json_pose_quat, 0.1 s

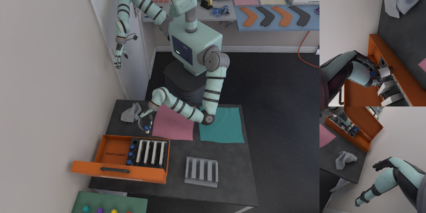R 430 -177 274, 0 0 -100, 86 50 0, 81, tips 13 -10 103, 18 89 104, 3 90 105. L 535 221 124, 36 58 -73, -86 51 -1, 16, tips 12 -24 104, 18 -52 105, 3 -53 105. Base. Camera 709 720 1010, -29 -52 -80, -82 57 -8
{"right": {"position": [0.430, -0.177, 0.274], "rotation": [0.000, 0.499, 0.867, 0.000], "gripper": 0.081, "thumb": [0.013, -0.010, 0.103], "index": [0.018, 0.089, 0.104], "middle": [0.003, 0.090, 0.105]}, "left": {"position": [0.535, 0.221, 0.124], "rotation": [0.320, -0.462, 0.809, 0.174], "gripper": 0.016, "thumb": [0.012, -0.024, 0.104], "index": [0.018, -0.052, 0.105], "middle": [0.003, -0.053, 0.105]}, "base": [0.000, 0.000, 0.000]}

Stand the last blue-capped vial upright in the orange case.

{"right": {"position": [0.430, -0.178, 0.274], "rotation": [0.001, 0.499, 0.867, 0.000]}, "left": {"position": [0.559, 0.201, 0.125], "rotation": [0.321, -0.462, 0.809, 0.171], "gripper": 0.001, "thumb": [0.012, -0.032, 0.102], "index": [0.018, -0.047, 0.104], "middle": [0.003, -0.050, 0.104]}}
